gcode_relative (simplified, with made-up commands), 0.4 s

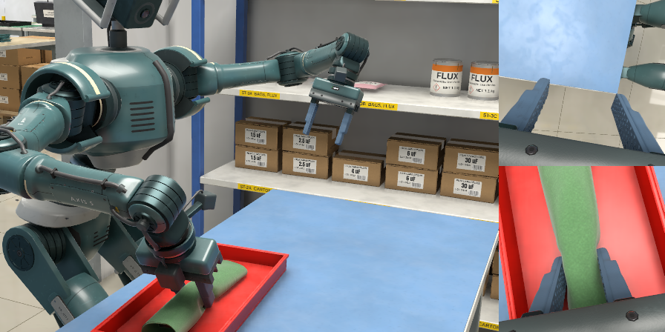R 466 -434 22, -1 51 -86, 100 6 2, 33. L 445 201 150, -18 -33 -93, -98 3 18, 69. Base. Camera 944 -1285 490, -40 88 -26, 91 42 2

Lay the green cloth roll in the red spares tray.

T1 G91 G1 X0.2 Y0.1 Z2.1 A-0.2 B0.5 C0.0 S65.4
